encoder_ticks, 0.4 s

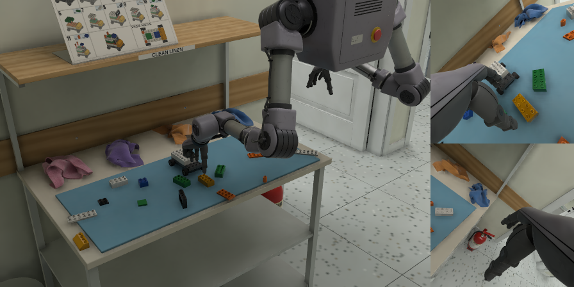R joints -26 19 140 9 -75 15, 330 -310 237, 0 0 -100, 100 0 0, 96, tips 15 -12 123, 26 105 124, 5 106 125, -16 106 122, -40 102 103. L joints -27 19 114 21 -49 -7, 327 324 89, 0 -1 -100, -97 22 0, 83, tips 15 2 124, 25 -96 125, 5 -96 125, -11 -40 66, -27 -37 59. Torso joints 603. Base. Camera -948 1187 935, 72 -53 -44, -60 -80 -1
1749,2261,3636,2146,1190,2213,96,15,-12,123,26,105,124,5,106,125,-16,106,122,-40,102,103,1737,2261,3345,2292,1493,1966,83,15,2,124,25,-96,125,5,-96,125,-11,-40,66,-27,-37,59,603,0,0,2048

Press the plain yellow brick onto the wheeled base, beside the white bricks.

1750,2259,3635,2145,1189,2211,96,15,-12,123,26,105,124,5,106,125,-16,106,122,-40,102,103,1709,2208,3322,2156,1541,2103,83,15,2,124,25,-96,125,5,-96,125,-11,-40,66,-27,-37,59,603,0,0,2048
